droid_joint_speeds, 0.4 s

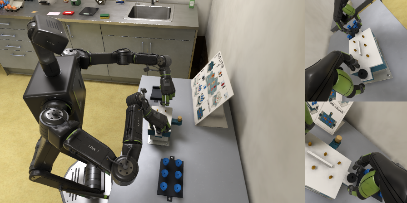R joints 71 39 -71 123 43 -104 87, 461 -141 135, 0 0 -100, 96 -28 -1, 42, tips 14 18 124, 24 75 125, 6 75 125, -10 41 66, -22 39 60. L joints 70 26 -60 78 93 -79 -47, 530 58 133, 4 0 -100, 2 100 0, 42, tips 15 -18 124, 24 -75 125, 6 -76 125, -10 -41 65, -21 -39 59. Torso joints 449. Base. Camera 329 -750 938, 11 70 -70, 99 -15 1

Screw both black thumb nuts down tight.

[0.01, -0.01, 0.01, -0.02, 0.01, -0.01, -0.01, 0.56, 0.000, 0.000, 0.000, 0.000, 0.000, 0.000, 0.000, 0.000, 0.000, 0.000, 0.000, 0.000, 0.000, 0.000, 0.000, -0.04, 0.08, 0.01, 0.19, -0.01, 0.01, 0.11, 0.56, 0.000, 0.000, 0.000, 0.000, 0.000, 0.000, 0.000, 0.000, 0.000, 0.000, 0.000, 0.000, 0.000, 0.000, 0.000, 0.000, 0.000, 0.000, 0.000]
